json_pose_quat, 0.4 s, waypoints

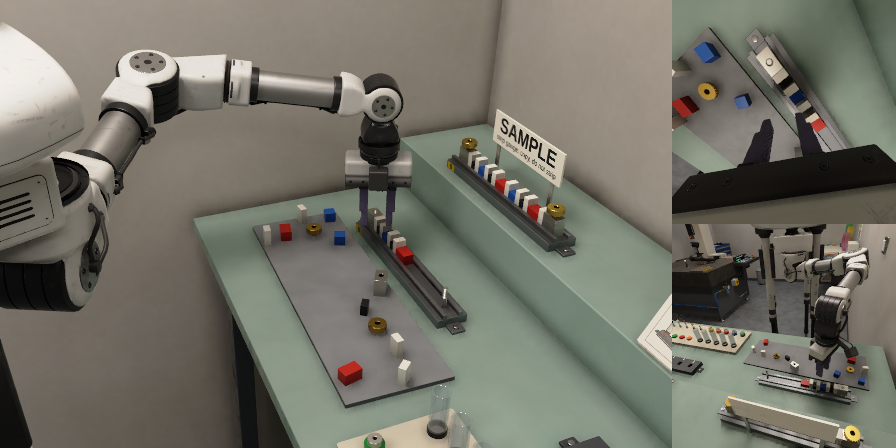R 822 25 83, 1 0 -100, 71 -71 1, 32. Base. Camera 5 -752 751, 58 63 -52, 74 -67 1
{"arm": {"position": [0.822, 0.025, 0.083], "rotation": [0.003, 0.924, 0.383, 0.006], "gripper": 0.032}, "base": [0.000, 0.000, 0.000]}

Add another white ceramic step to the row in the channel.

{"arm": {"position": [0.802, 0.123, 0.082], "rotation": [0.001, 1.000, 0.006, 0.006]}}
